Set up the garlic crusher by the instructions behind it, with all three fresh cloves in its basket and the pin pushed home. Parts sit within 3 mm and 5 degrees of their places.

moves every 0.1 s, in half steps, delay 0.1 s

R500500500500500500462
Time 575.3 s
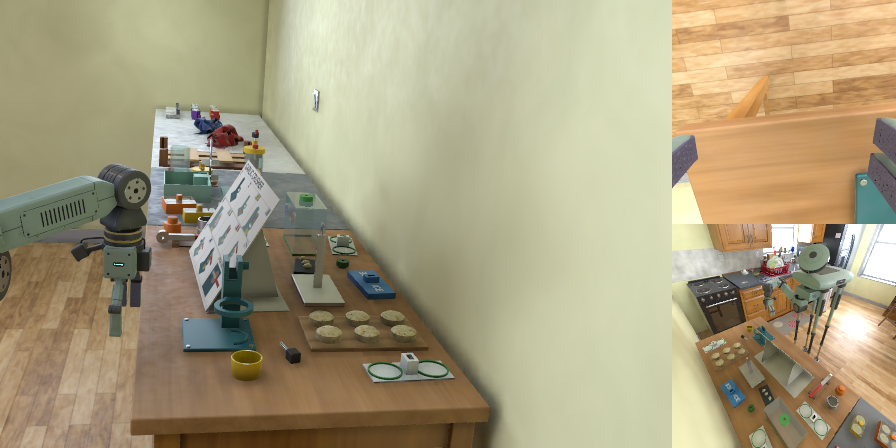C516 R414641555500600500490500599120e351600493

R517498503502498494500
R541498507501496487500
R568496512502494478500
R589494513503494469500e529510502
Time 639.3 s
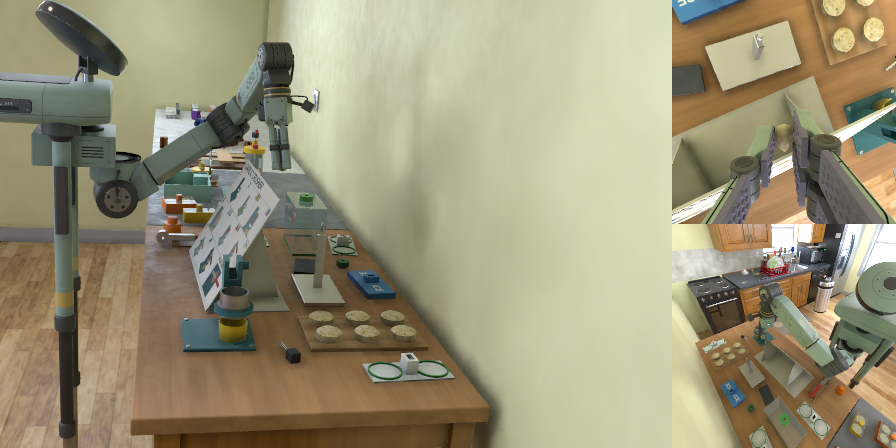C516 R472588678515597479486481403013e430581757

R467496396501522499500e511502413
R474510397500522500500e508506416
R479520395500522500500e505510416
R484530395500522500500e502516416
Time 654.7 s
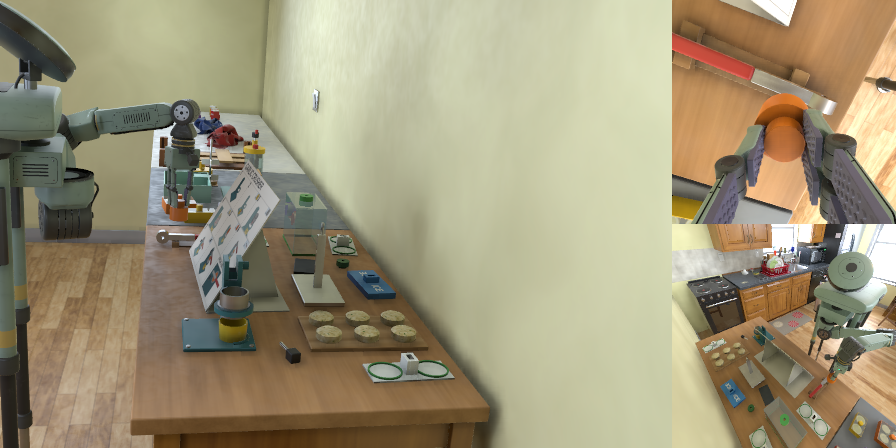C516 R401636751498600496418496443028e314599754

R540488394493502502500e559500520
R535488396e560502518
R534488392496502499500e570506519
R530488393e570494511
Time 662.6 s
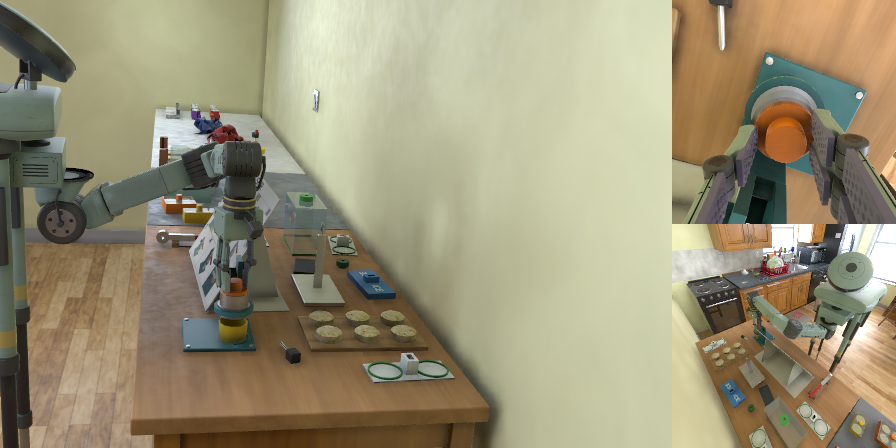C516 R459634600501600501416501446040e428595682

hold
R500502500
hold
R500500500
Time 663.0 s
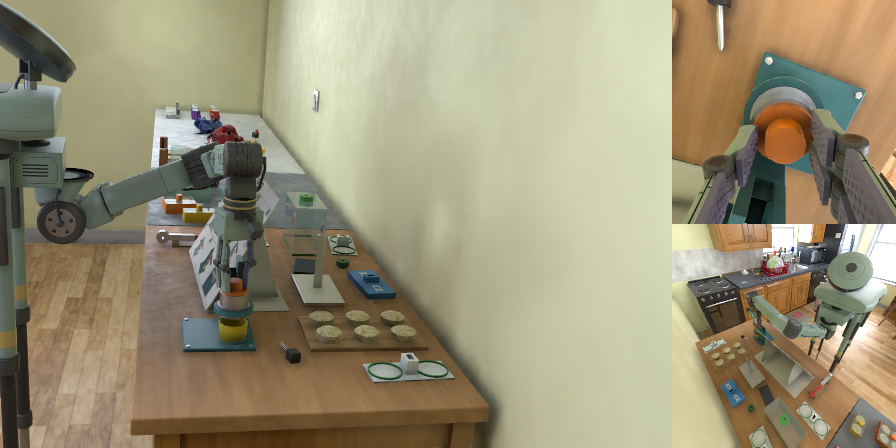C516 R459634600500600501416501446040e428595681

R499482501
R496456504
R484434517
R468422536499500499500
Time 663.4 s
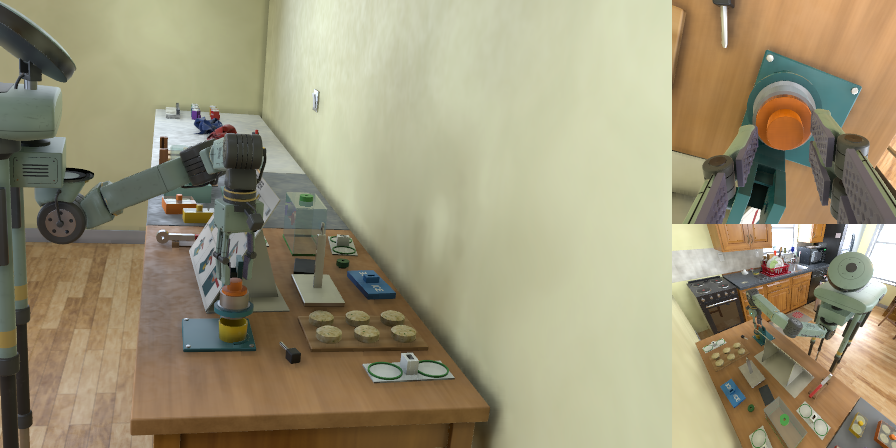C516 R458628601500600501416500446040e427593681

R456434561499496499500
R450454576499490499500
R452480589500484500500
R455498597500476503500
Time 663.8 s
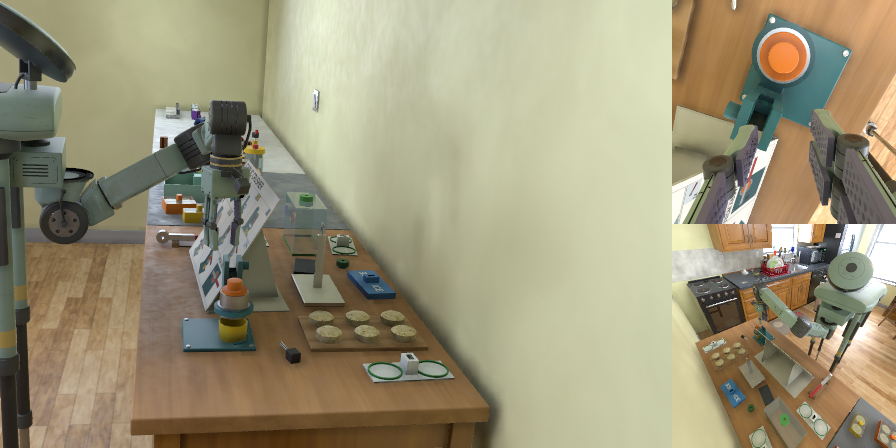C516 R449616614502600500418501442040e422586692

R459512604500470503500
R462520607500466503496
R465524607500466503500
R468526604500466503500
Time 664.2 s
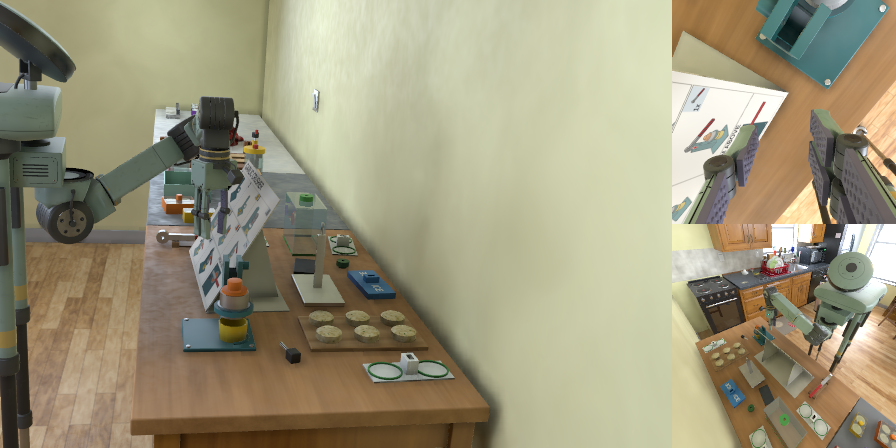C516 R440619635501600499433500426037e413585715

R468528607500466503500e442524596
R469526608500468503500
R469524608500470503500
R468522610500472503500
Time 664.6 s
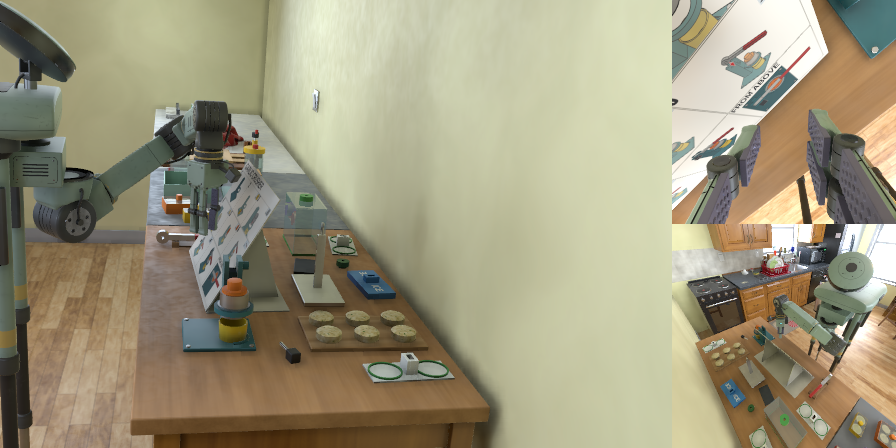C516 R434623655501600499449499414036e401590735

R466520608501474501500
R468518607501476501500
R468516607501476501500
R466514608501478501500e390516550
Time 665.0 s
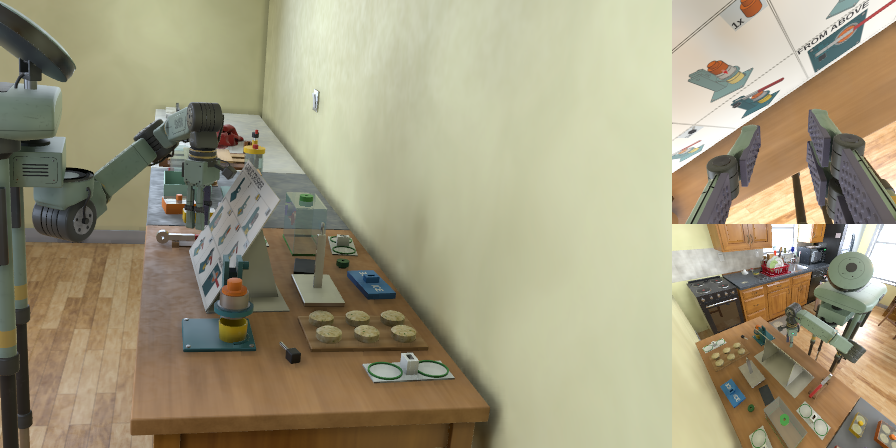C516 R426628680500600499469499405036e383596751

R466512608501480501500e385512540
R468512607500480500500e379506529
R468512607500480500500e385508520
R468512607503482500500e386498507
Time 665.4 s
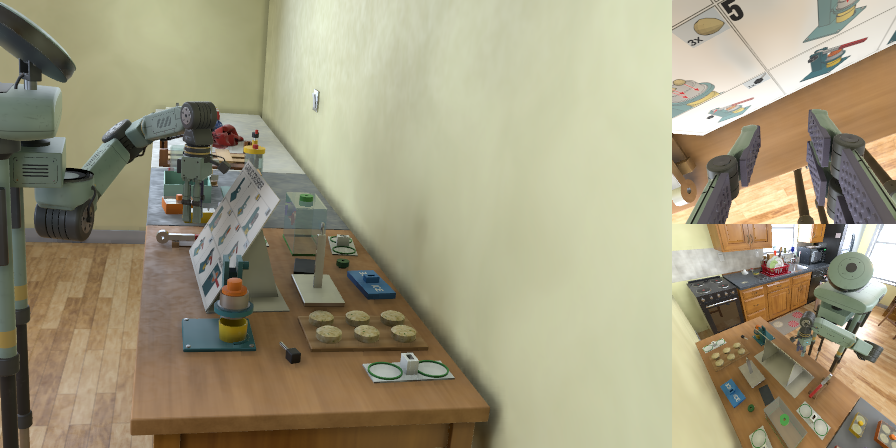C516 R419631703501600499484499401036e359600760

R469514606503482500500e392500500
R470516607503480500500e396494490
R470518607500478500500e408498487
R470522607501476501500e425510489
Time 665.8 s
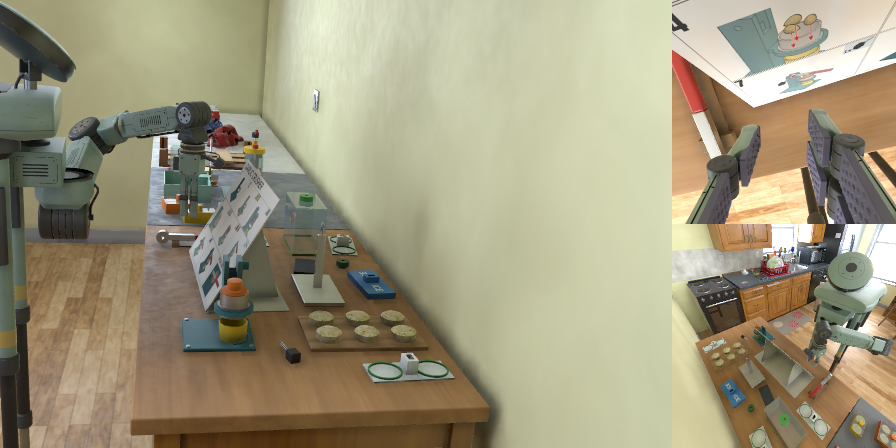C516 R413634726501600499498499400036e336601761

R477530597501474501500
R488540582501474501500
R495546561501478501500
R498546540501484501500e482510499
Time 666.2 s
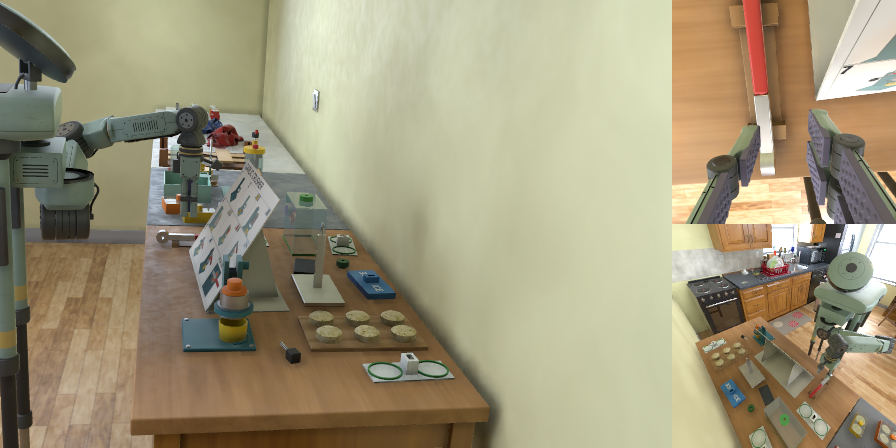C516 R408641745500600499516499401036e323604760

R501534520503490500500e487496496
R500514506e493494496
Re499498499
hold
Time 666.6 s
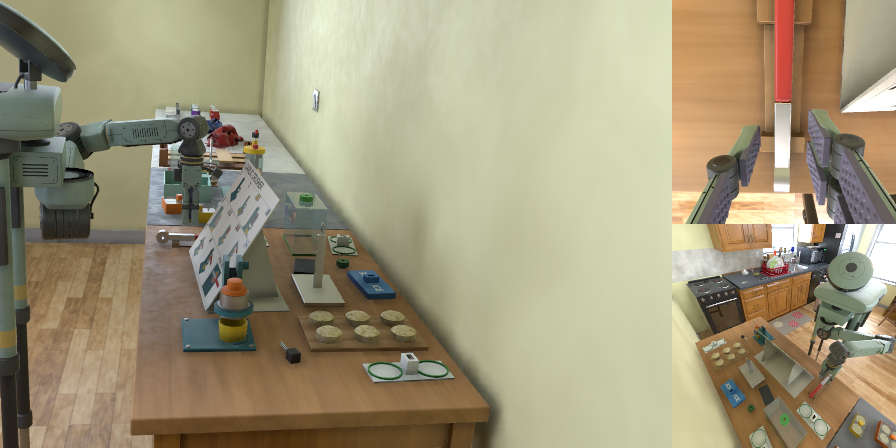C516 R408647749500600500522500403036e320605759

hold
R499510499
R497528500500502500500
R496542502
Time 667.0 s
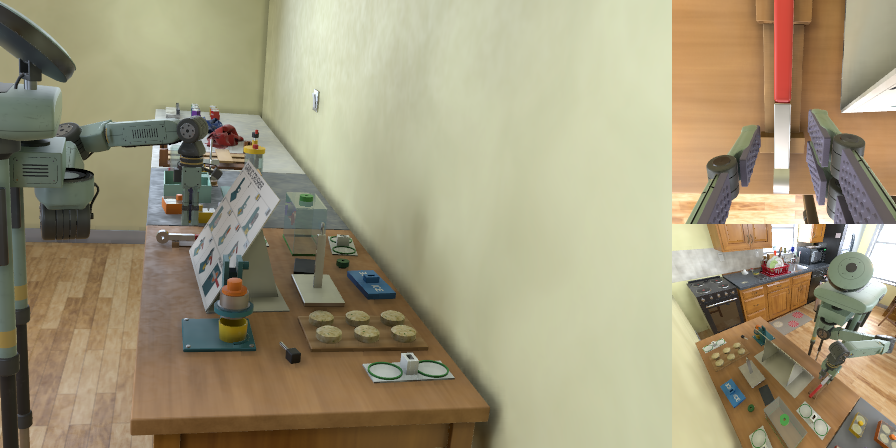C516 R408648749500600500522500402036e320606759

R497550500
R497548500
R499536501
R500520500
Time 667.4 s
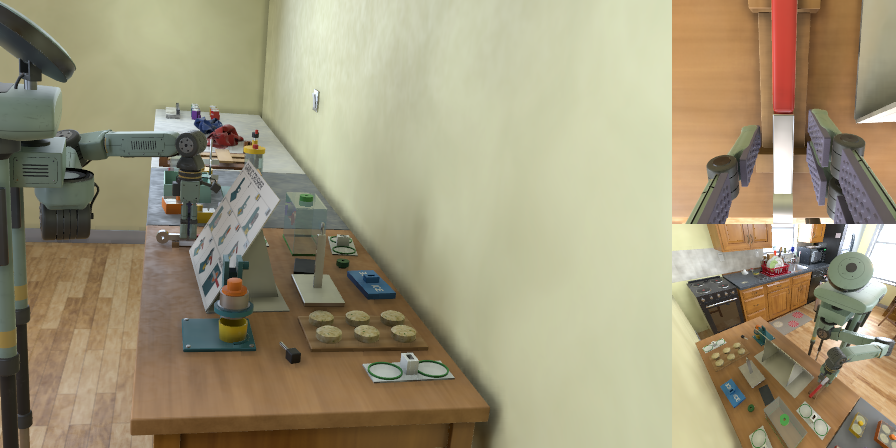C516 R407658749500600500521500402036e319610760

hold
hold
R500500500500500500464
R500500500
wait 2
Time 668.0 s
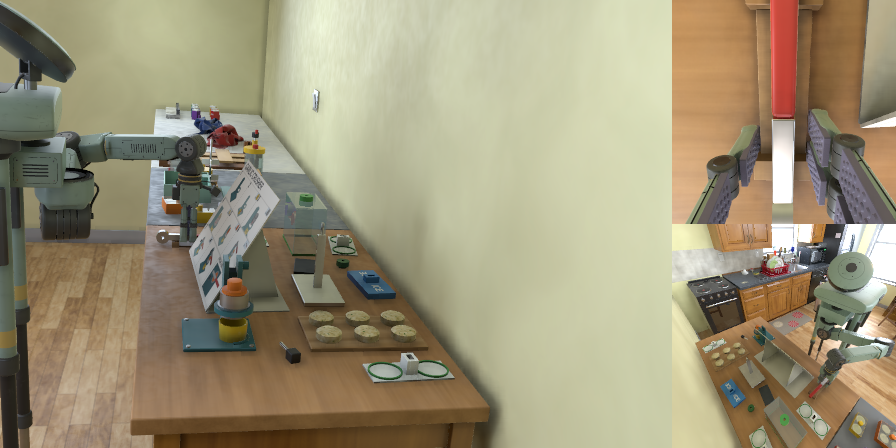C516 R407660749500600500521500402036e319612760

hold
hold
hold
hold
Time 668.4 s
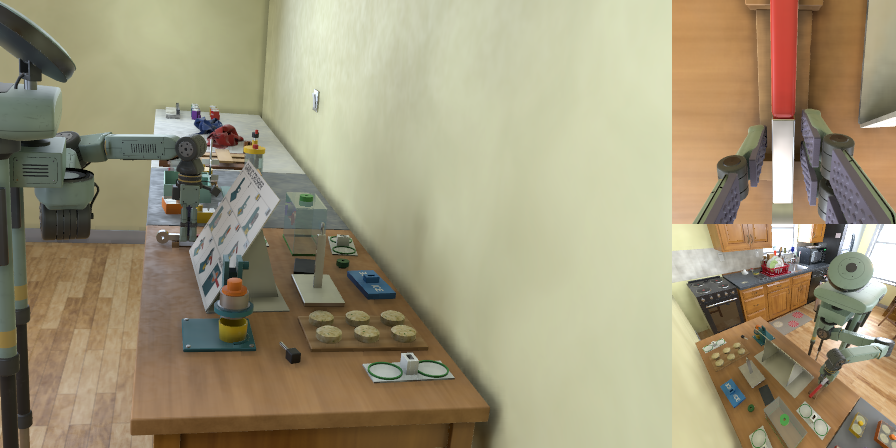C516 R407660749500600500521500402022e319612760

hold
hold
hold
hold
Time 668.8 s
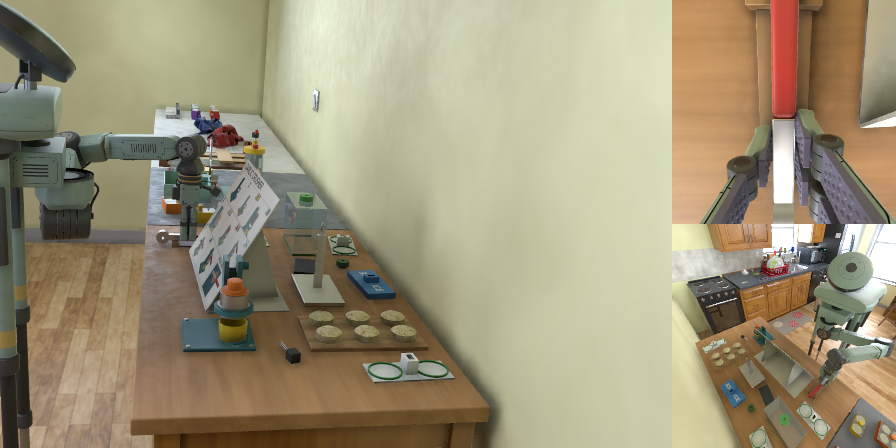C516 R407660749500600500521500402016e319612760

hold
hold
R499468499
R494436497
R484408491501498496500
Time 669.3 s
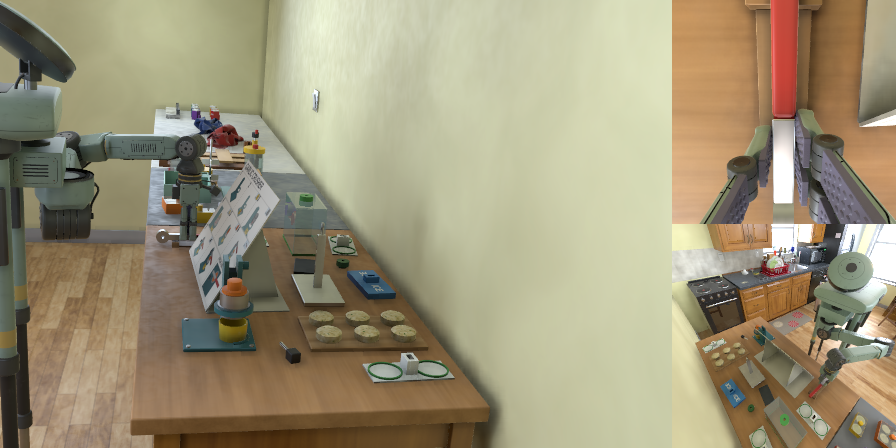C516 R407658749500600500521500402016e319611760

R471398478500496492500
R455402466501494487500
R444412455501494484500
R449424441501506484500
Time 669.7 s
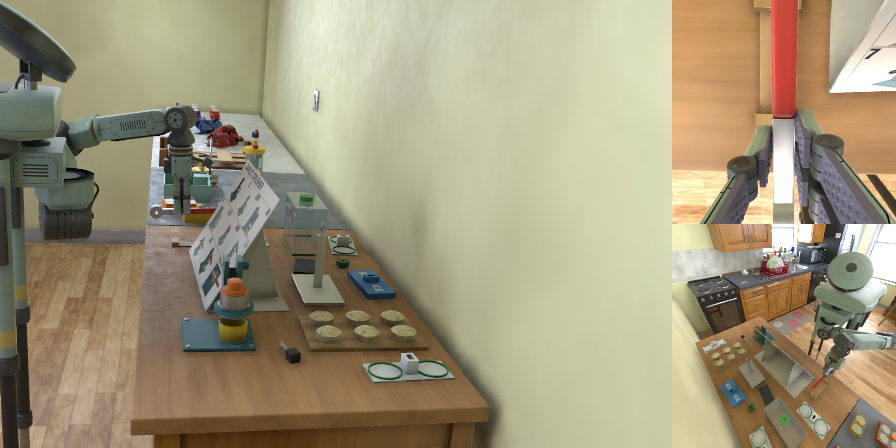C516 R401638745506600501524500403016e312603755

R467434430501522487500
R496444419500544492500
R523456414498562496500
R546470414499570501500
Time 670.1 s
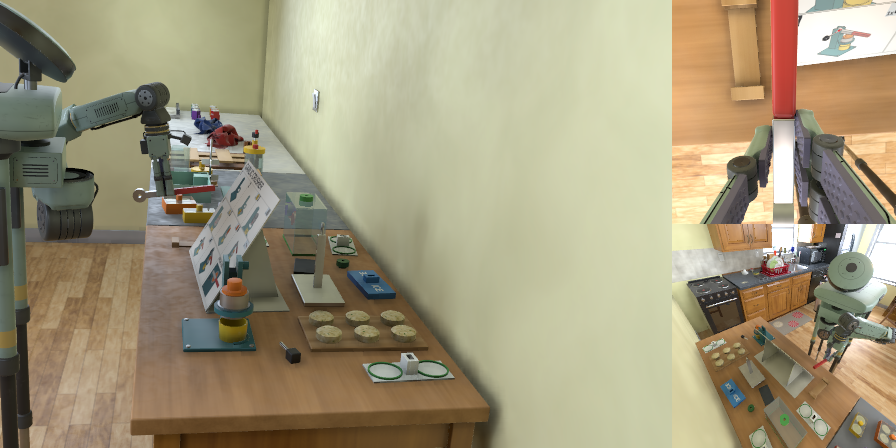C516 R394623730516599501509499400016e306602752

R558478406499572504500
R558484404500562503500
R558488398500556503500
R555492398501548501500
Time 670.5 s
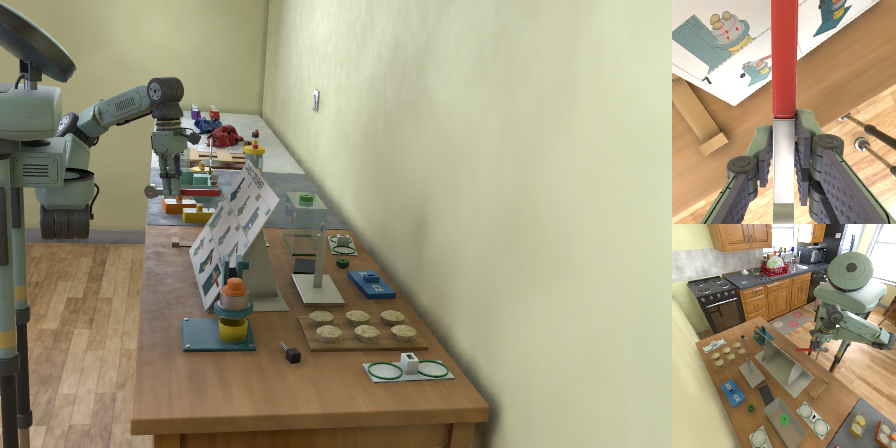C516 R405618711513599493461499408016e328597758

R554494397501544501500
R552496395500542500500
R554498397500538500500e630482477
R552498395500534500500e638492468
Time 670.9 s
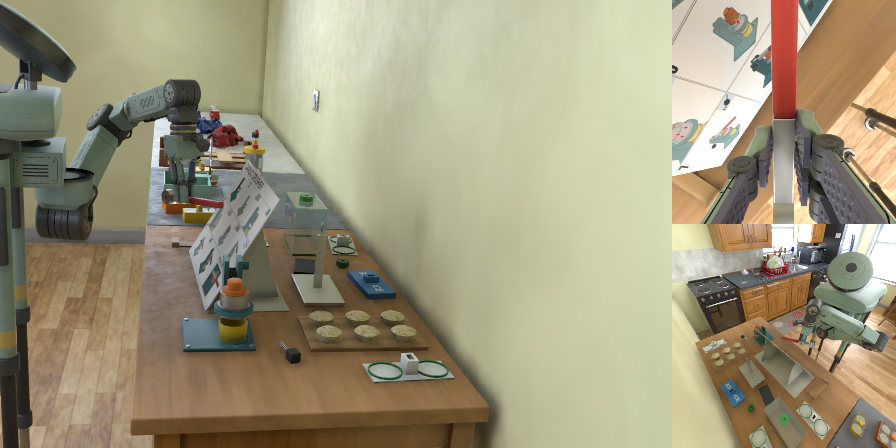C516 R416617690508599491433499426016e352589756

R551498397501532501500e642502458
R549498395501532501500e637502445
R551500397500530500500e631510437
R551500397500528500500e615504427
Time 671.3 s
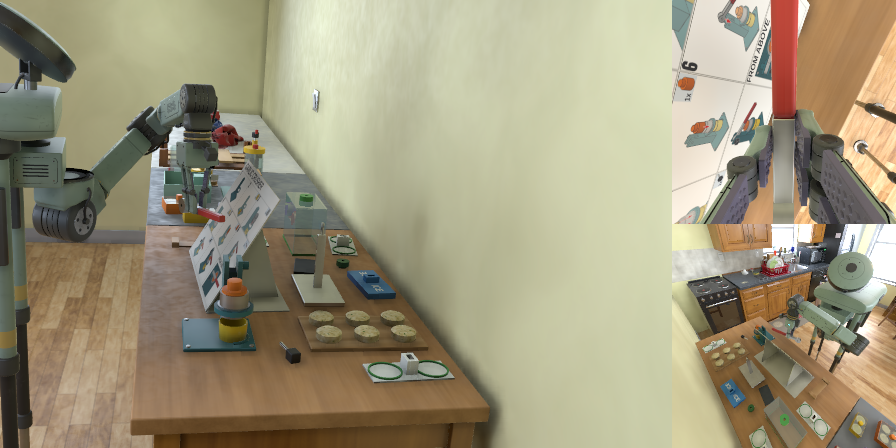C516 R427617667504599491417498445016e382588747

R551500394501526501500e602498415
R548500394503524500500e599508407
R548500394503524500500e593512401
R551500394503520500500
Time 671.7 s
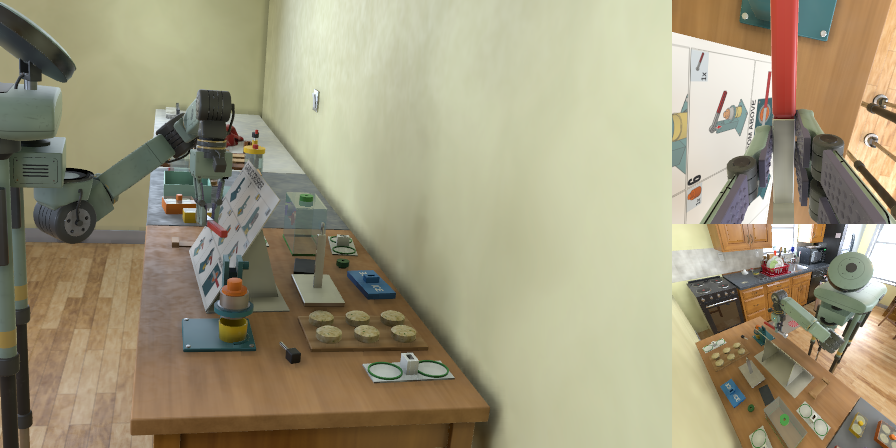C516 R437617646501600492407498462016e405588729

R548500397504516498500
R545498394503514497500
R547498393504510498500
R547498393504506498500
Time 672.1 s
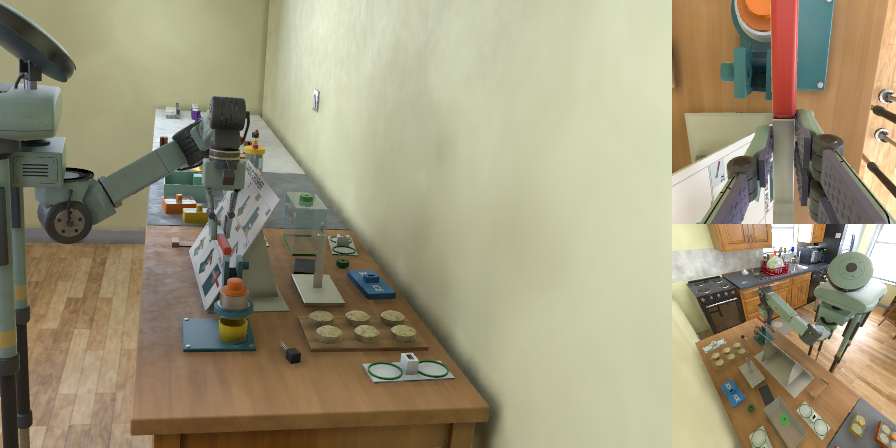C516 R447617623500600494403498475016e419587706

R545498394504504498500
R542502400506502497500
R539506413506500497500
R527512443
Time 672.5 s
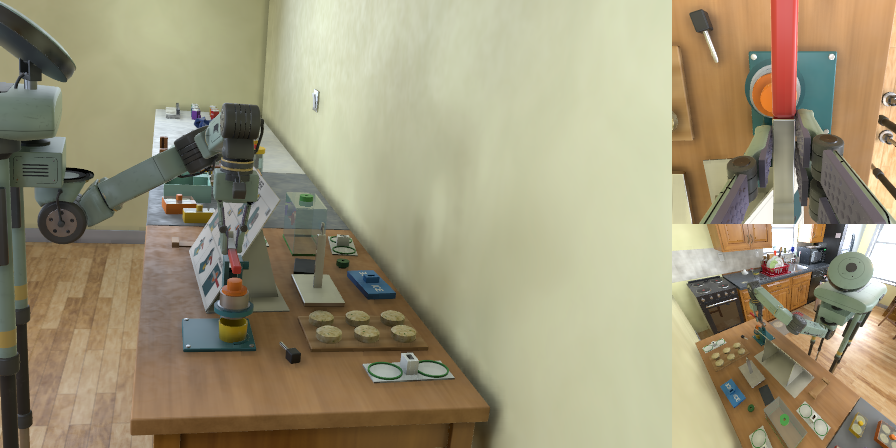C516 R456617601499600498402499479016e424587680

R514514477501498499500
R508510497
R504502501
hold
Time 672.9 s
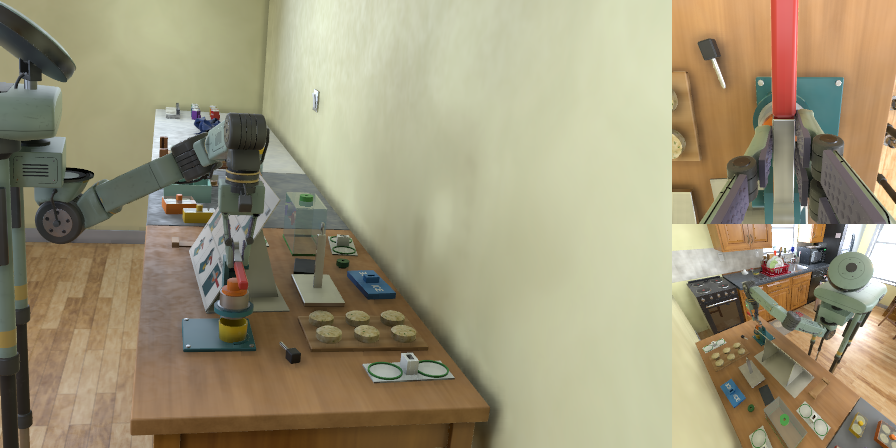C516 R460620593500600500402500479016e425588671

hold
hold
R500502503
R499506504
R499508507
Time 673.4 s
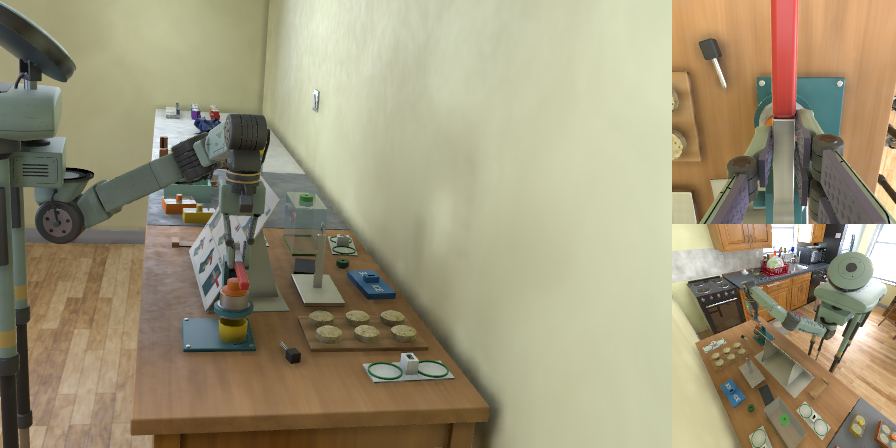C516 R460620593500600500402500479016e425588671

R497506509
R497506509
R497504509
R499506507
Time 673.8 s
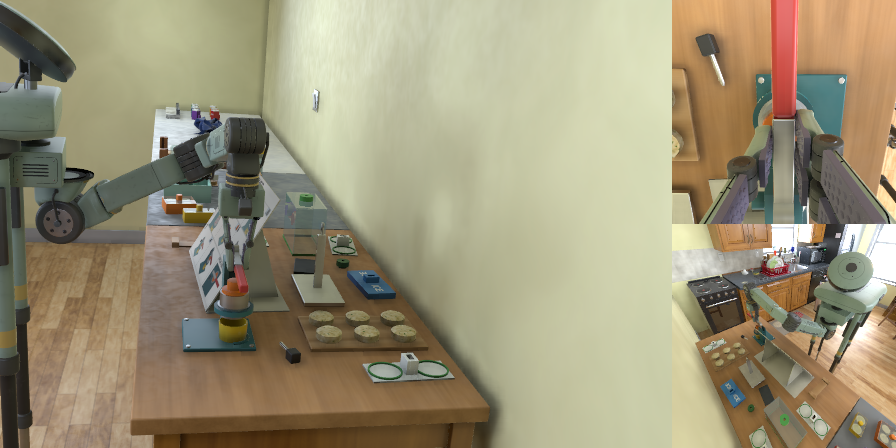C516 R460622595500600500402500479016e425589674

R497506509
R497506509
R497504509
R499506507
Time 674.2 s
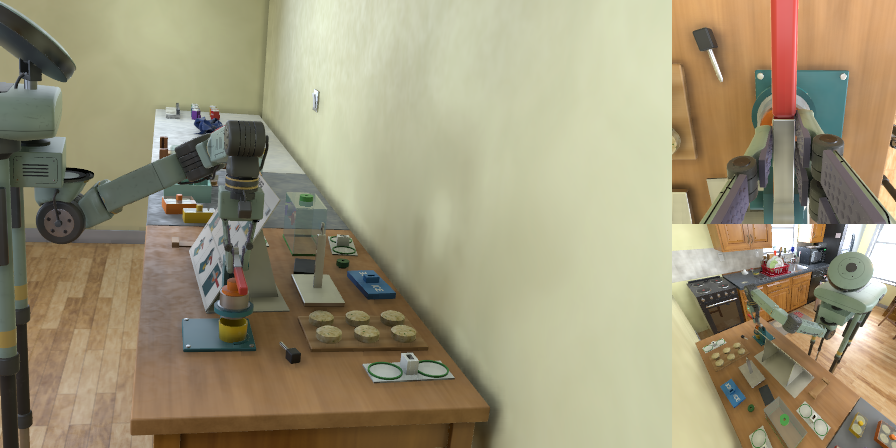C516 R459624597500600500402500478016e426590676

R499506507
R497506509
R497506509
R497506509
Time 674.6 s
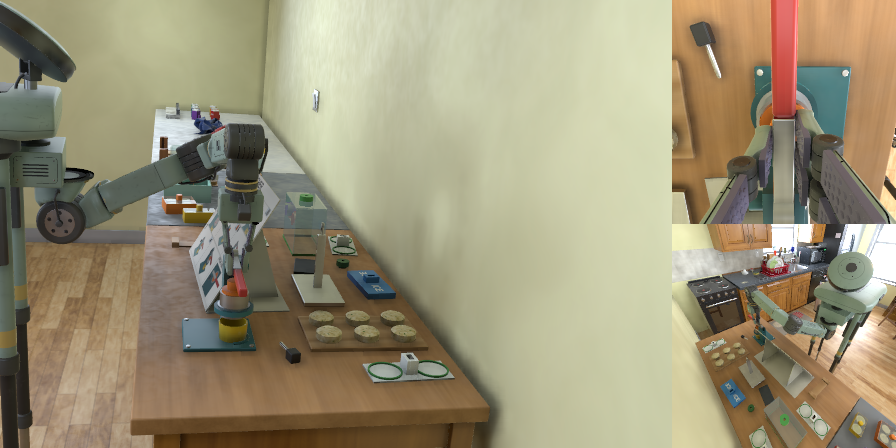C516 R459625598500600500402500478016e426590678

R499506507
R499506504
R500508503
R499510501
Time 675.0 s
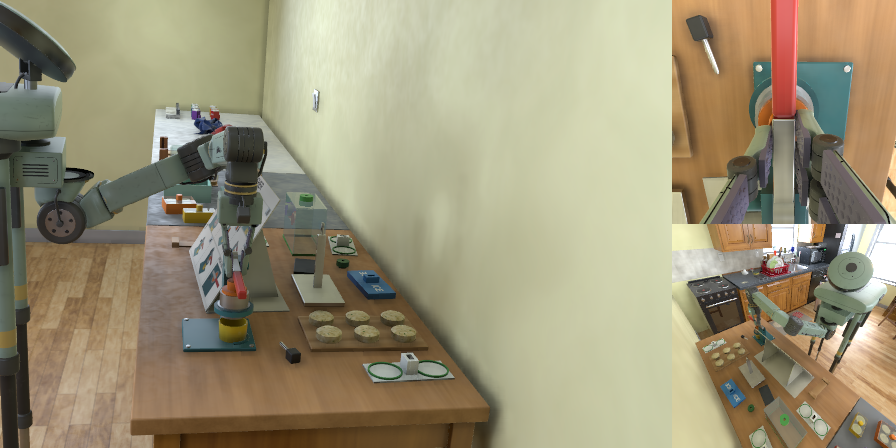C516 R459627600500600500402500479016e426591680

R500510500
R500508500
R500508500
hold
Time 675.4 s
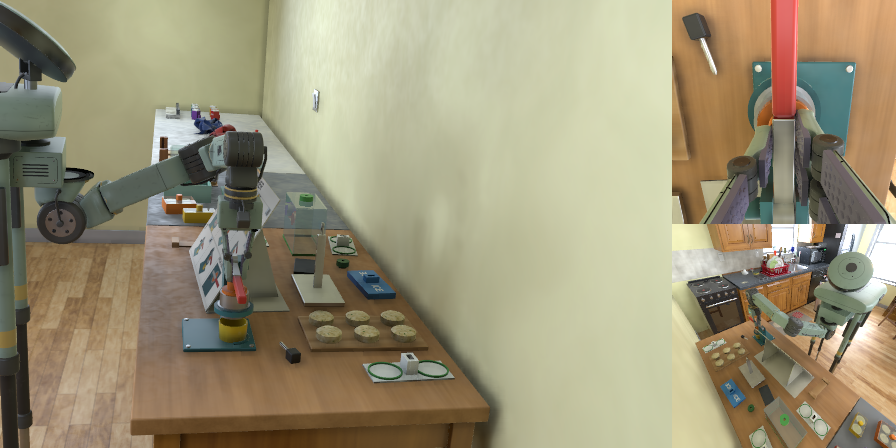C516 R459630600500600500402500479016e427592681

hold
hold
R500498500
hold
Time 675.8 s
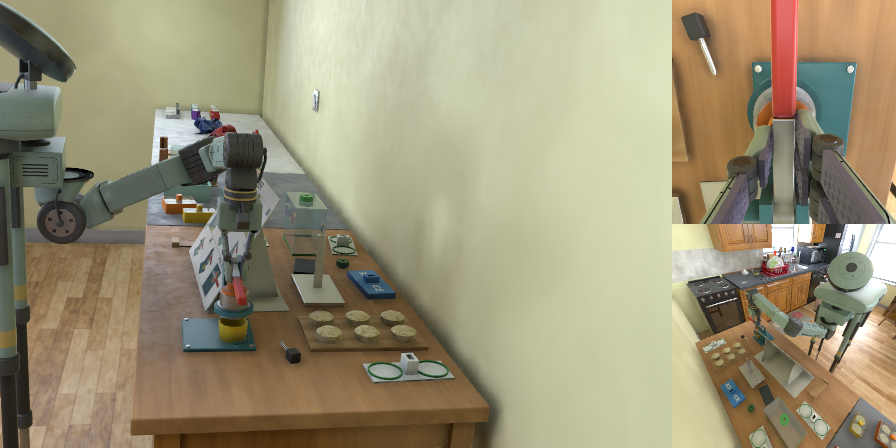C516 R459630600500600500402500479016e427592681

hold
hold
R500500500500500500510
hold
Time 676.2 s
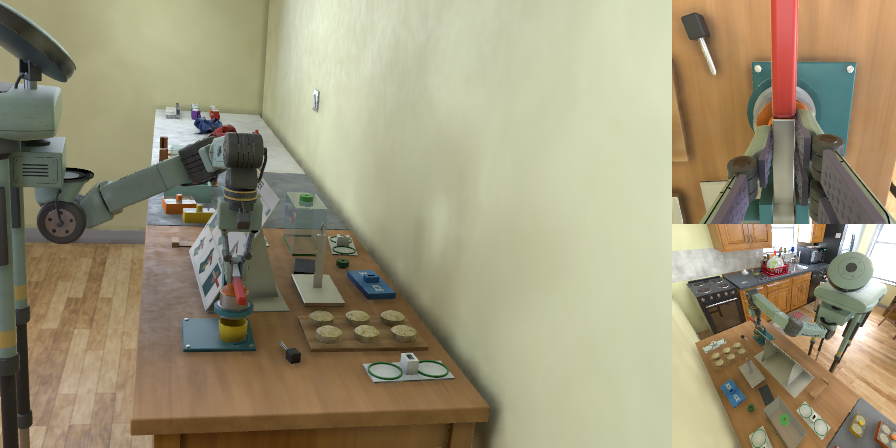C516 R459630600500600500402500479016e427592681

hold
hold
hold
hold
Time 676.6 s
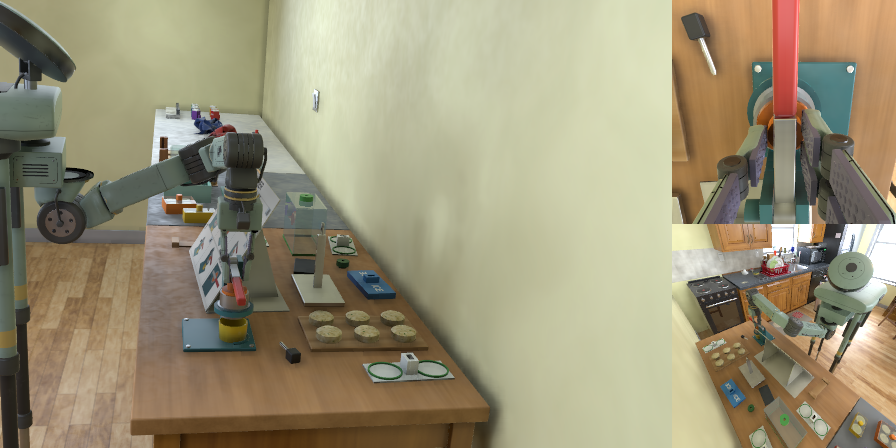C516 R459630600500600500402500479026e427592681

R501478499
R508458497500498500500
R522454491500496500500
R541466483500494500514
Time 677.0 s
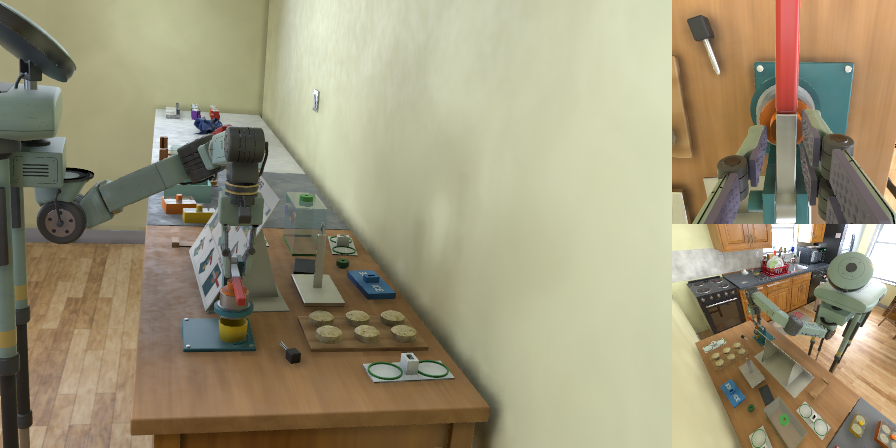C516 R459626599500600500402500478026e426590679

R564486473499490499500
R578510467499488499500
R582534462497486497500
R575554461498486496500
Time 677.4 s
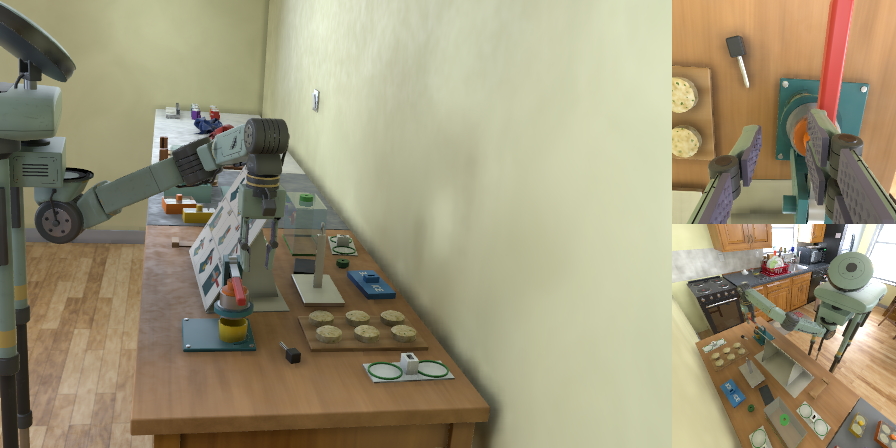C516 R472622595500600499404499472039e426591666

R565570463497486494500
R556578462496486496500
R549582466494486497500
R540584469494486497500
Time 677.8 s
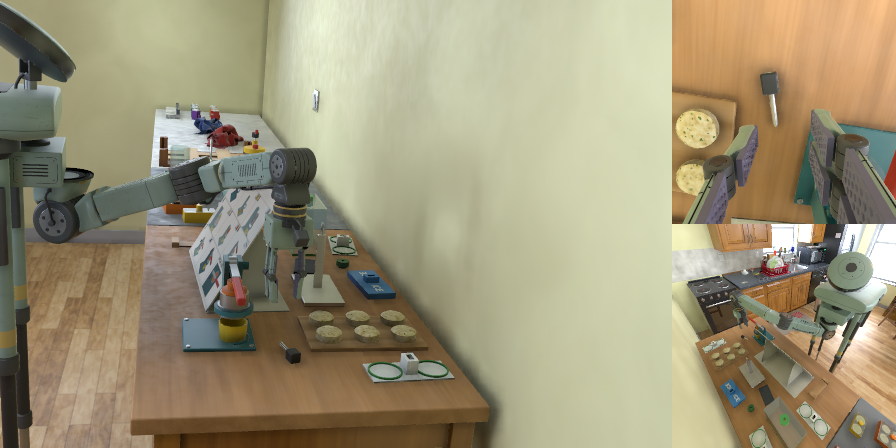C516 R485635587501600497408500462040e427600653

R528568479494490497500
R515550487
R507526496
hold
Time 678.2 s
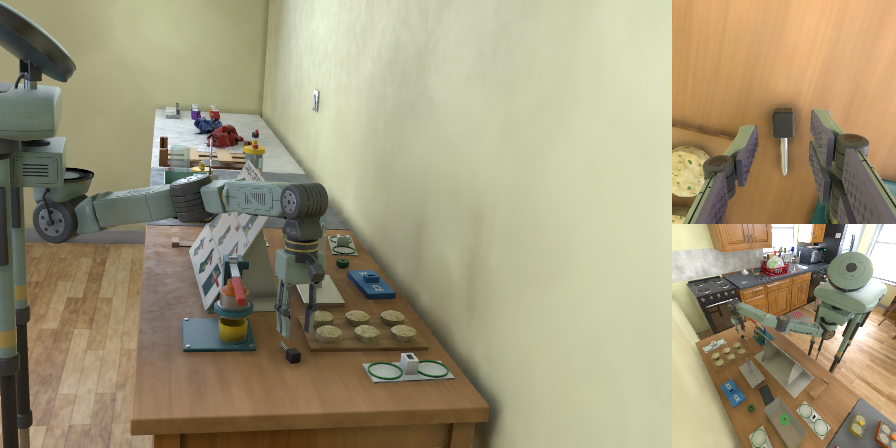C516 R491648582502600494410499455040e428608649

hold
hold
R498528496499498499500
R500556494499496499500
